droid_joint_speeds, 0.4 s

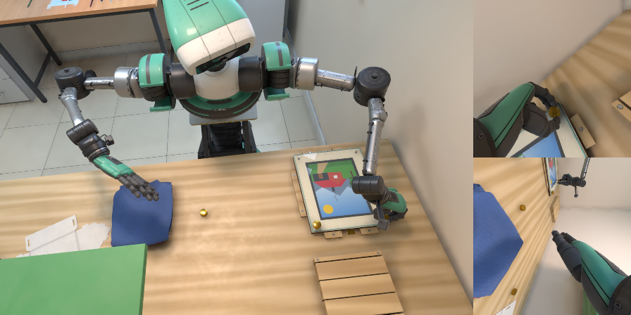R joints 110 103 -80 133 -75 41 110, 497 -293 189, 76 -12 -64, 17 99 1, 30, tips 55 104 74, 27 144 97, 5 153 102, -18 145 97, -40 123 85. L joints 118 67 -111 91 60 -95 111, 554 490 35, -1 1 -100, -4 -100 -1, 21, tips 15 -30 123, 23 -65 124, 6 -68 124, -10 -40 63, -21 -40 57. Torso joints 136. Base. Camera 888 55 922, -57 -1 -82, 7 100 -6

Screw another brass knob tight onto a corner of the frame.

[0.00, 0.00, 0.00, -0.01, 0.00, 0.00, -0.01, 0.69, 0.000, 0.000, 0.000, 0.000, 0.000, 0.000, 0.000, 0.000, 0.000, 0.000, 0.000, 0.000, 0.000, 0.000, 0.000, 0.00, -0.01, 0.00, -0.01, 0.01, -0.01, 0.02, 0.59, -0.002, 0.043, 0.009, 0.001, -0.028, 0.005, 0.000, -0.014, 0.004, 0.000, 0.001, 0.008, -0.001, 0.000, 0.006, 0.000, 0.000, 0.000, 0.000]
